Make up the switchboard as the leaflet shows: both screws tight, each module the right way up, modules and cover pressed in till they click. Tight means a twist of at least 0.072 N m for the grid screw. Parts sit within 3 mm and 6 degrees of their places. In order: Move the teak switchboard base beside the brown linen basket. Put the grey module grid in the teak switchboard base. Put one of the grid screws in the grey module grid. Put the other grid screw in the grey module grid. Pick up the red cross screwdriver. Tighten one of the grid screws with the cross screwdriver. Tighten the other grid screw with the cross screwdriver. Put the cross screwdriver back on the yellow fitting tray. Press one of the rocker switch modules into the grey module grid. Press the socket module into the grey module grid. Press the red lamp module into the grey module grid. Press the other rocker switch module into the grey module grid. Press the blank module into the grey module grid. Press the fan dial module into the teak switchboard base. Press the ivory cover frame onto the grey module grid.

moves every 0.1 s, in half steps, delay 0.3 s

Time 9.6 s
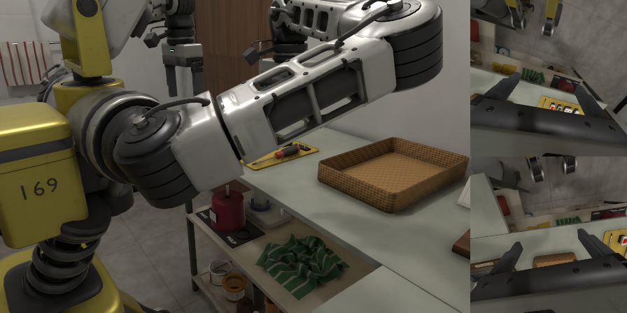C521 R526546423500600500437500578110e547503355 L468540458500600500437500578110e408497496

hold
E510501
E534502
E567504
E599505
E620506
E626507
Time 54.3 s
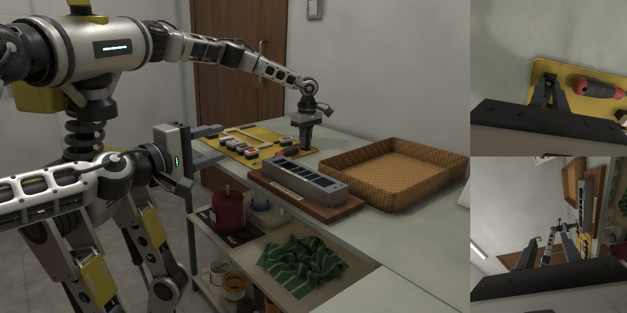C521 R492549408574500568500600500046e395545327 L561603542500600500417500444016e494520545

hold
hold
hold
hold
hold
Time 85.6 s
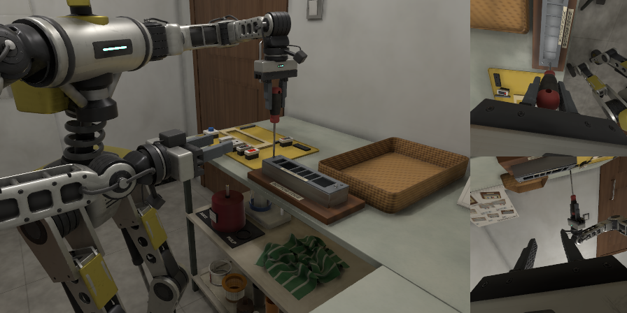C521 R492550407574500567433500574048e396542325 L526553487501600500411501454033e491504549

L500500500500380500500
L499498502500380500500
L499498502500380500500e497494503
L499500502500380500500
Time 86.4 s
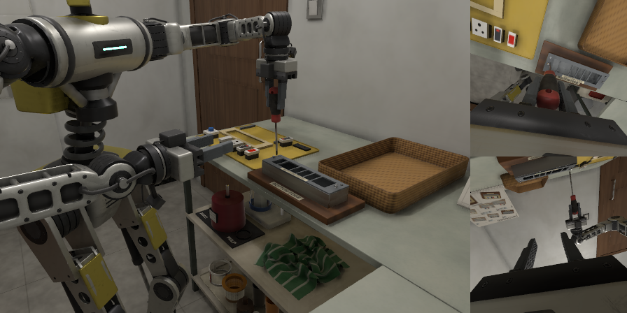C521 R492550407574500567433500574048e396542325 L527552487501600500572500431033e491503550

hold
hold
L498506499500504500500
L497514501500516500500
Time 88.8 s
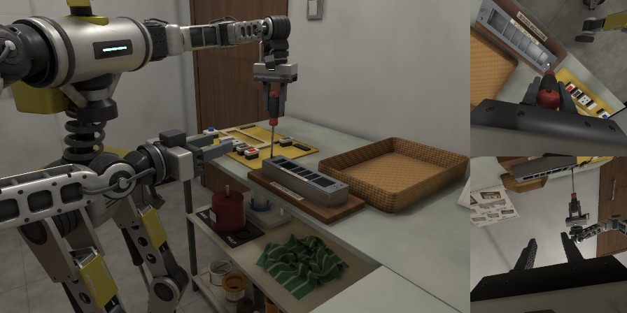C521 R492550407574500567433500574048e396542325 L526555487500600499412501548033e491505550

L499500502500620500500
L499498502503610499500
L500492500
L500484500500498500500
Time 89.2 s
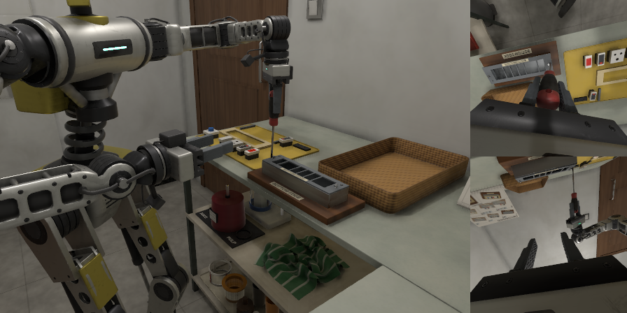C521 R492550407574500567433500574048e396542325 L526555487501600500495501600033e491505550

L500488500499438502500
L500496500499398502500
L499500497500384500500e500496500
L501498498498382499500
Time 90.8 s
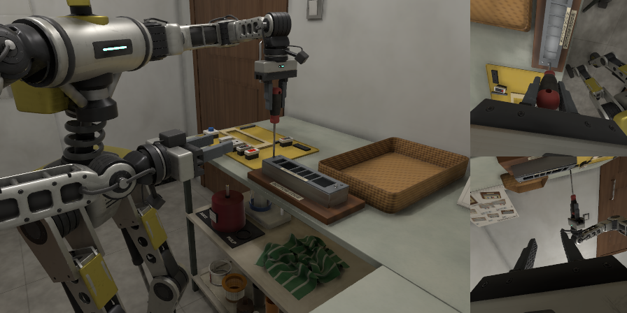C521 R492550407574500567433500574048e396542325 L526553486500600500420500439033e491504549

L499500502500380500500e497494501
L500498500500380500500
L500498500499380502500
L500500500499380502500
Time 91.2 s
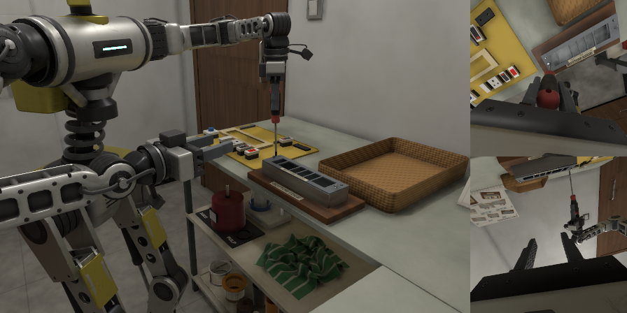C521 R492550407574500567433500574048e396542325 L526553487501600500498500400033e491504550

L499500502500380500500
L499500502500388500500
L500500500498430499500
L500500500500474500500
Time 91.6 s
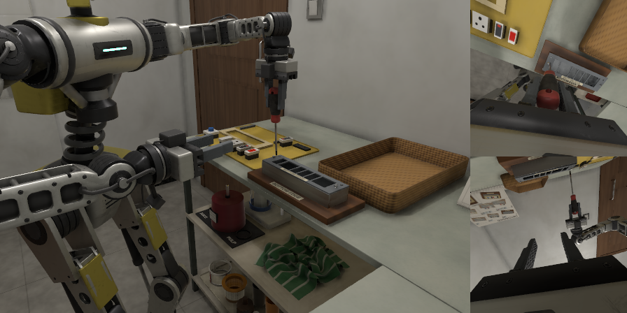C521 R492550407574500567433500574048e396543325 L526553487500600500577500436033e491504550

hold
L500498500500500500500
L501500498
L501506498500504500500
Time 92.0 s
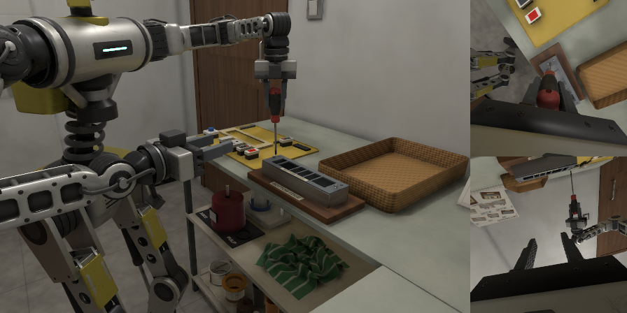C521 R492550407574500567433500574048e396543325 L526553487500600500599500485033e491504550

L501514498500516500500
L500510500500556500500e501498498
L500504500500596500500e501494498
L502500501501616498500
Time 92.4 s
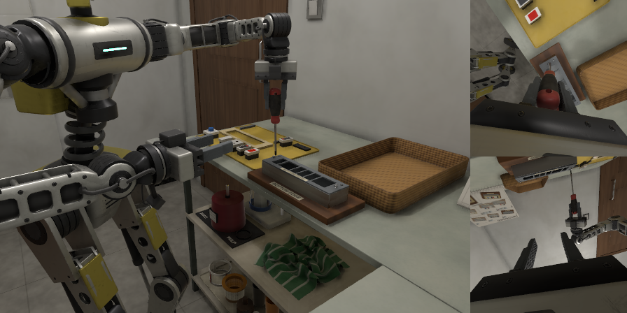C521 R492550407574500567433500574048e396543325 L526554487500600500598500483033e491504550

L500500500501620498500
L500500500500620500500
L501500498500620500500
L501498498500620500500
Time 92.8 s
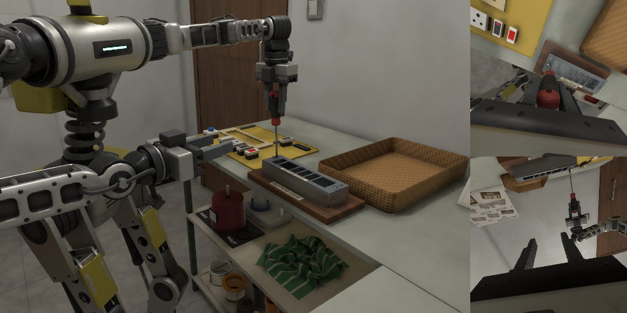C521 R492550407574500567433500574048e396542325 L527555487501600500563499423033e491504550

L500498500503620499500e501494498
L500500500503620499500
L501500498500620500500
L498500499500620500500
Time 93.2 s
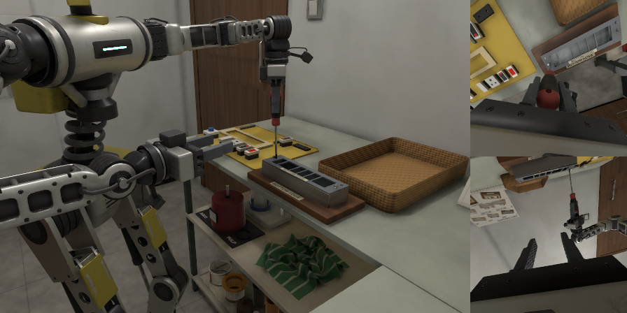C521 R492550407574500567433500574048e396542325 L527555487500600500479500402033e491505550

L498500499500620500500
L500500500500620500500
L500500500500620500500e497494501
L500500500502620501500
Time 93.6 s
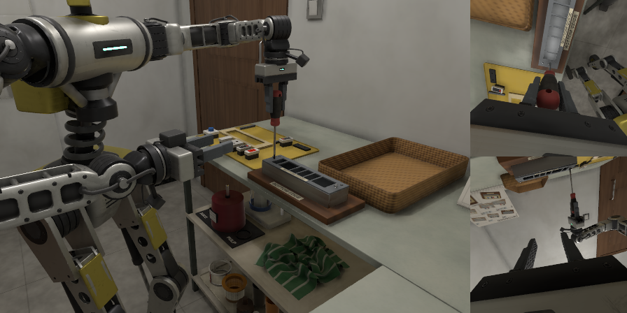C521 R492550407574500567433500574048e396542325 L526555486501600500411501455033e491504549

L498500499503620499500
L500500500500620500500
L499500502500620500500
L499500502500620500500
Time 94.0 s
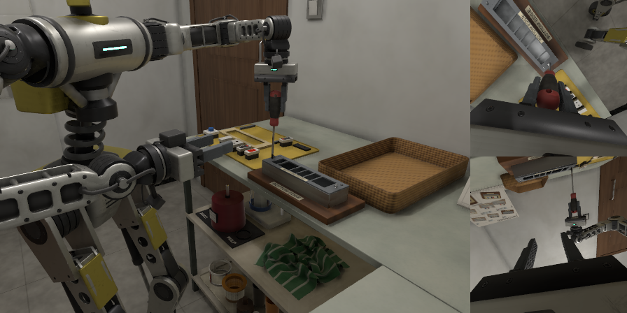C521 R492550407574500567433500574048e396542325 L526555486500600500409500542033e491504549

L499500502503622499500e501498498
L499500502503622499500
L500498500501610498500
L500492500500558500500
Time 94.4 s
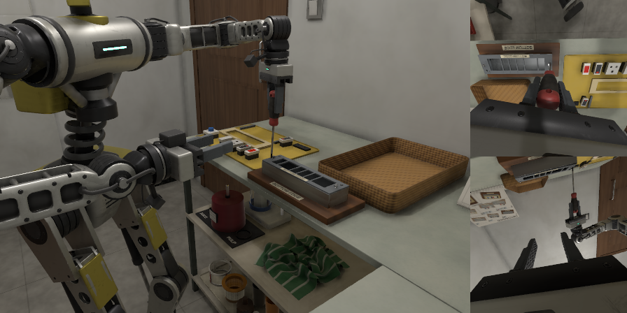C521 R492550407574500567433500574048e396542325 L526555486500600499476501597033e491505550

L500484500500498500500
L501488498500438500500
L501496498500398500500e500494500
L500500500498384499500
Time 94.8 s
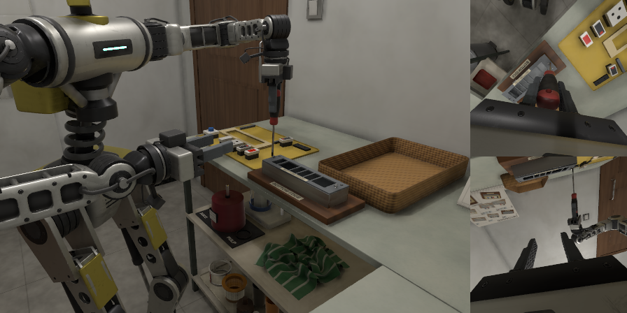C521 R492550407574500567433500574048e396542325 L526554487501600500534500594033e491505550

L500498500498382499500
L500500500497380501500
L501500498499380502500
L501500498500380500500e500494500
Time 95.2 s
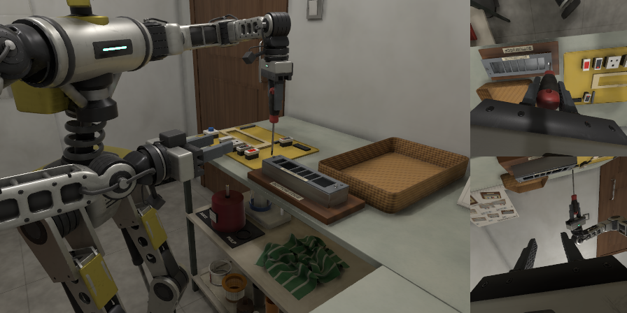C521 R492550407574500567433500574048e396542325 L526553487501600500473500596033e491504550

L501500498500380500500
L500498500498378499500
L502500501500378500500
L502500501500380500500
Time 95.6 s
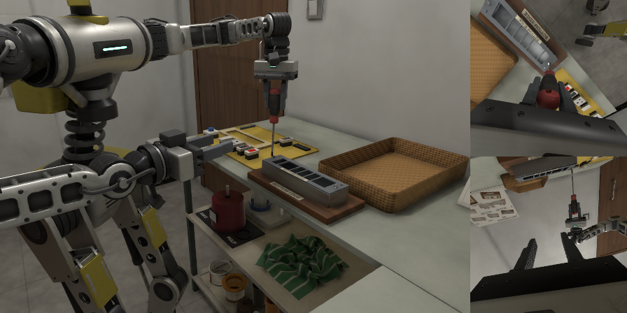C521 R492550407574500567433500574048e396542325 L526553486501600500404501529033e491504549

L500500500500380500500e501496498
L499498502498380499500
L500498500498380499500
L500500500500380500500
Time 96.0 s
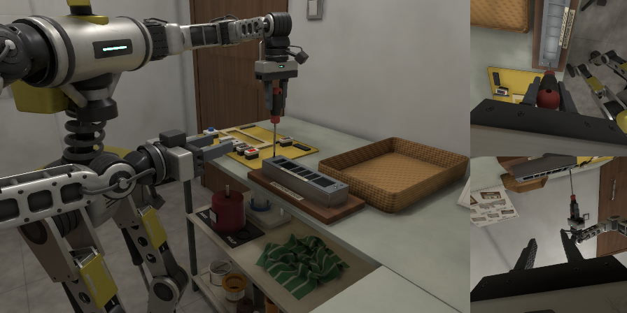C521 R492550407574500567433500574048e396542325 L527553486500600500418500442033e492504549

L502500501500380500500e501494498
L499500502500380500500
L499498502498380499500
L499500502497380501500
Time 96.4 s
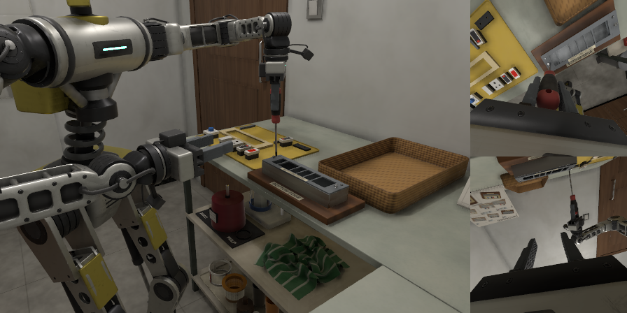C521 R492550407574500567433500574048e396542325 L527553487501600500494500400033e491504549

L500500500499380502500
L500500500500380500500
L498498499500388500500e501496498
L498498499500430500500
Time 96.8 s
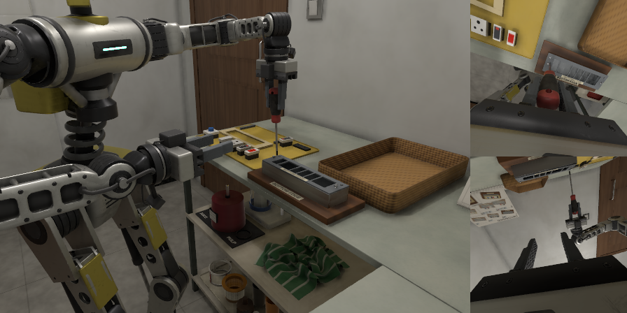C521 R492550407574500567433500574048e396542325 L527553487501600499574499433033e491503550

L500500500500474500500
hold
hold
L500508500500504500500
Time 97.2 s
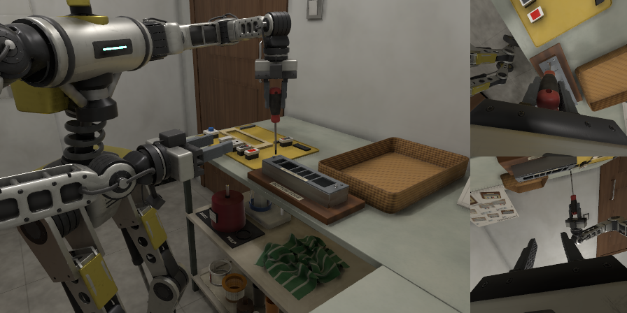C521 R492550407574500567433500574048e396542325 L526553487501600500600499491033e491503550

L499514502500516500500
L499510502500556500500
L500504500500596500500
L501500498500616500500e501496498
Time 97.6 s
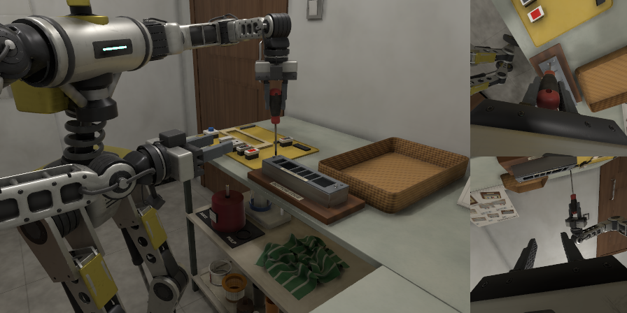C521 R492550407574500567433500574048e396542325 L526554487501600500599499490033e491503550

L503500499500620500500
L503500499500620500500
L500500500500620500500
L500500500501620498500
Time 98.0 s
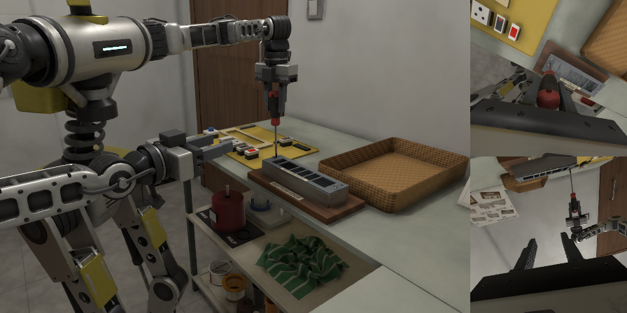C521 R492550407574500567433500574048e396542325 L526555487500600500577500436033e491504550

L500500500501620498500e497496501
L499500497500620500500
L499500497500620500500
L500500500500620500500
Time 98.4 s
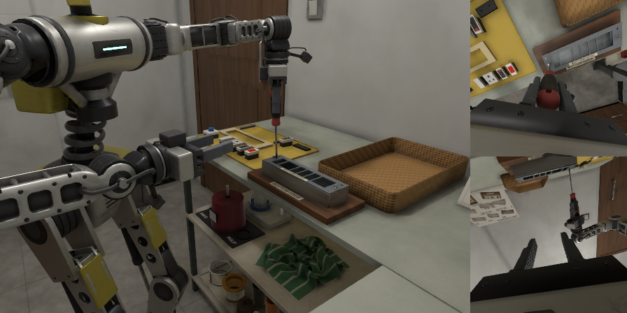C521 R492550407574500567433500574048e396542325 L527555487501600500486500401033e491504550

L500500500502620501500
L498500499502620501500
L498500499500622500500e501498498
L499500502500620500500
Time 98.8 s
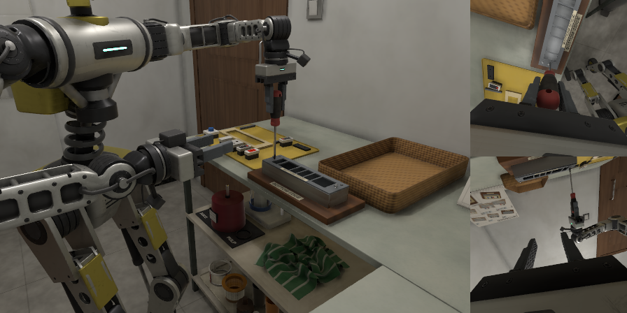C521 R492550407574500567433500574048e396542325 L527555487501600500414500449033e491504550

L500502500500620500500
L500502500502620501500
L499502502503620499500e497496501
L499502502502620501500
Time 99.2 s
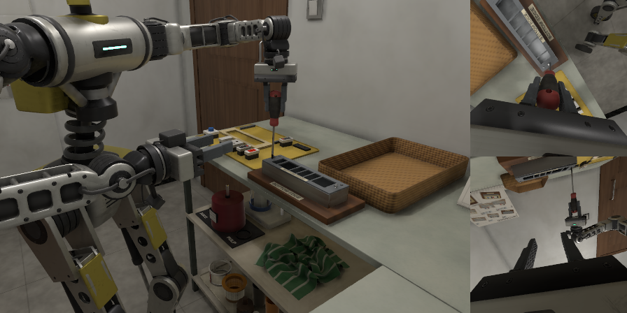C521 R492550407574500567433500574048e396542325 L526555487501600499407501536033e491504550

L499502502502620501500
L499502502502620501500
L499500502501610498500
L499494502
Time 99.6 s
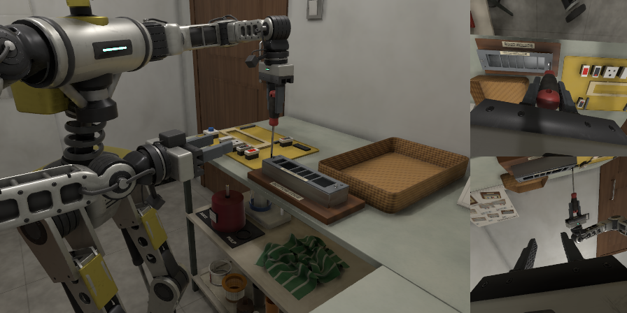C521 R492550407574500567433500574048e396542325 L526555487500600500470500595033e491504550

L502486501502498501500
L501486498500440500500e504492495
L501494498500400500500e500492500
L500500500498382499500
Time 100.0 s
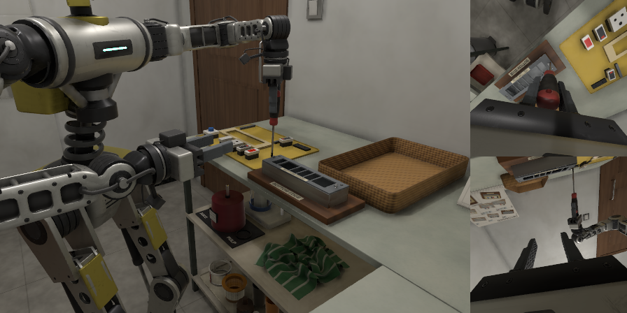C521 R492550407574500567433500574048e396542325 L526554487501600500527500596033e491505550

L501500498498380499500
L501500498500380500500
L500500500499380502500
L500498500498380499500e497494501
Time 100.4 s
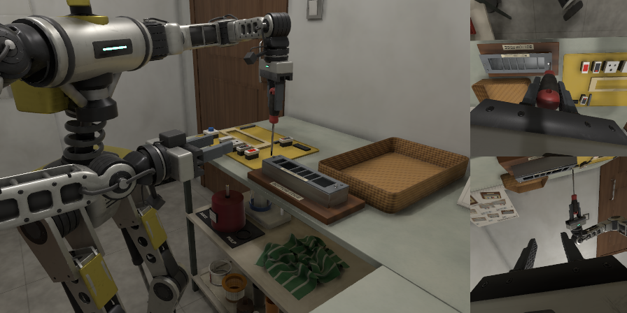C521 R492550407574500567433500574048e396542325 L526553487501600500456501590033e491504550

L500498500498380499500
L500500500500380500500
L502500501499380502500
L502500501500380500500
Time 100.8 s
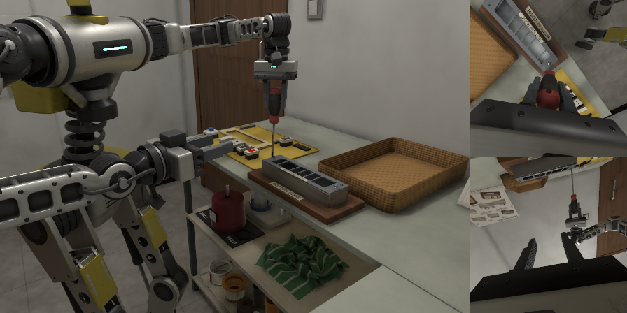C521 R492550407574500567433500574048e396542325 L526553487501600500402501522033e491504550

L500500500500380500500e501496498
L500500500500380500500
L500498500498380499500
L499500502500380500500
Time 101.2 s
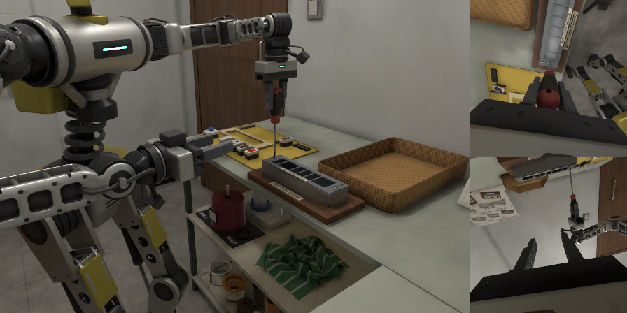C521 R492550407574500567433500574048e396542325 L527553487500600500422500437033e491504549

L499500502500380500500e501496498
L500498500500380500500
L500498500498380499500
L499500502500378500500
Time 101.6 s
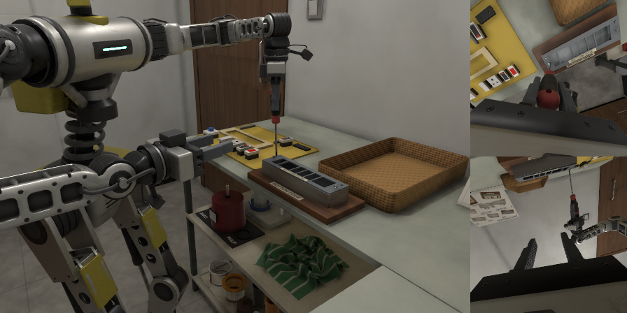C521 R492550407574500567433500574048e396542325 L526553487500600500501500400033e491504550

L500500500500378500500e501494498
L500500500498380499500
L500500500498388499500
L499500502499430502500
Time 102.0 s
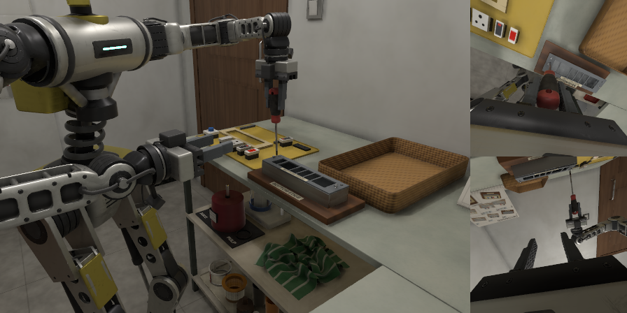C521 R492550407574500567433500574048e396542325 L526553487501600500579500439033e491503550

L500498500499474502500
L500498500500496500500
L500500500
hold
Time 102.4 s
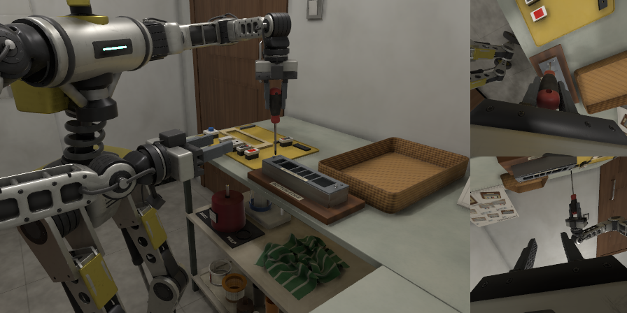C521 R492550407574500567433500574048e396542325 L526553487500600500600500499033e491503550

L500508500500504500500
L500514500500516500500
L500512500500556500500
L500504500500596500500
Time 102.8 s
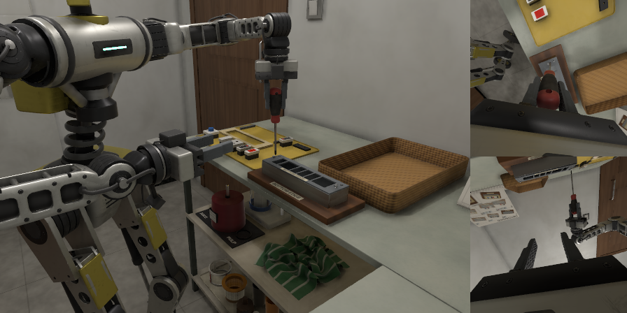C521 R492550407574500567433500574048e396542325 L527553487501600500600499499033e491503550

L500502500500616500500
L503502499500620500500e501496498
L503502499500620500500
L501502498501620498500
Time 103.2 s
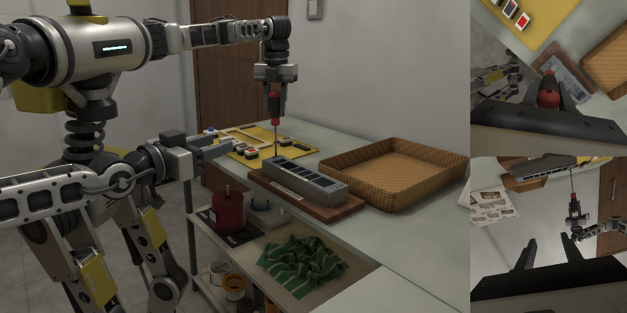C521 R492550407574500567433500574048e396542325 L526555487500600500587500451033e491504550

L500502500501620498500
L501502498500620500500
L501502498499620502500e497496503
L498502499499620502500
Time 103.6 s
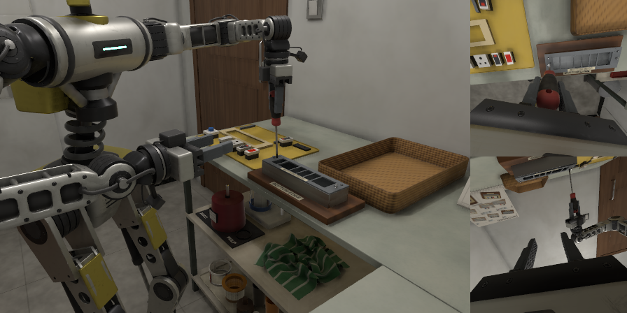C521 R492550407574500567433500574048e396542325 L527555487501600501516501401033e491504550

L498502499500620500500
L498502499500622500500
L498502499500622500500
L498502499501620503500
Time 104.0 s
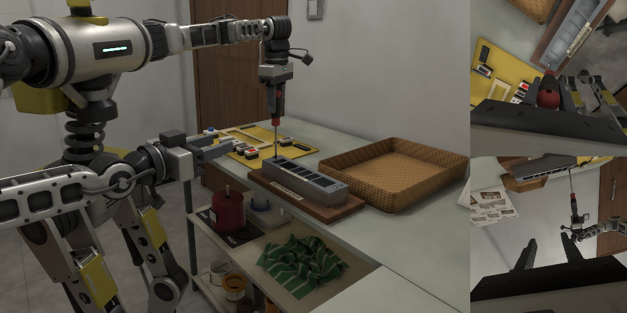C521 R492550407574500567433500574048e396543325 L527555487501600500433501426033e491503550

L498502499501620503500e500494500
L500502500502620501500
L499502502500620500500
L499504502502620501500
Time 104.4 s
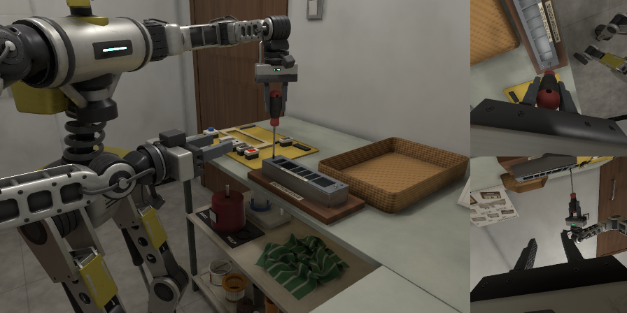C521 R492550407574500567433500574048e396542325 L527555487501600500400501496033e491504550

L499504502502620501500
L499504502502620501500
L499504504503620499500
L500502504503610499500e497494501
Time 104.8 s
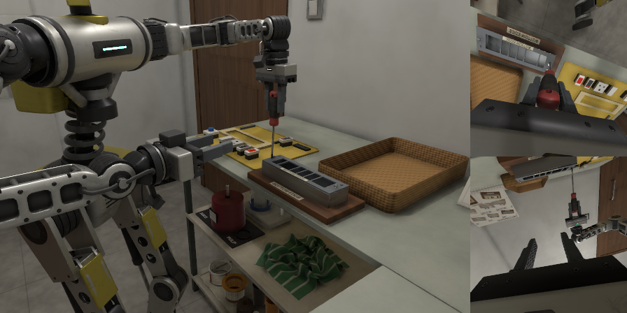C521 R492550407574500567433500574048e396542325 L526555486501600499435501576033e491504550

L501496503
L502488501502498501500
L501488498500440500500
L500494500500400500500
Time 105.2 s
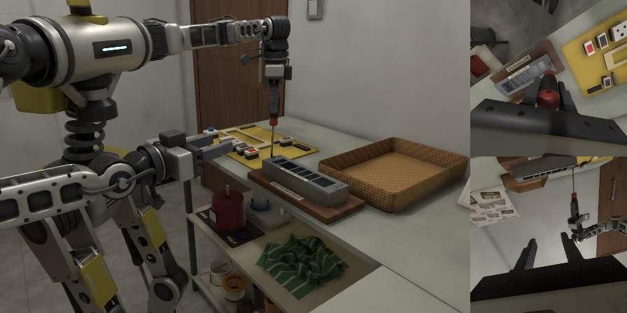C521 R492550407574500567433500574048e396542325 L526555487501600499521501598033e491504550

L500498500500382500500
L501498498500380500500
L501500498500380500500
L500500500498380499500e497494501
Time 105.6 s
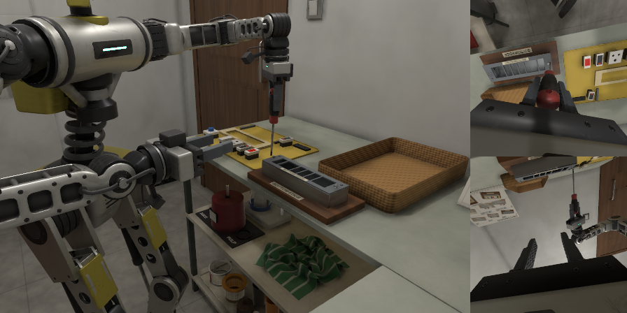C521 R492550407574500567433500574048e396542325 L526553487500600500482500598033e491504550

L500500500498380499500
L500498500500380500500
L502500501500380500500
L502500501498380499500
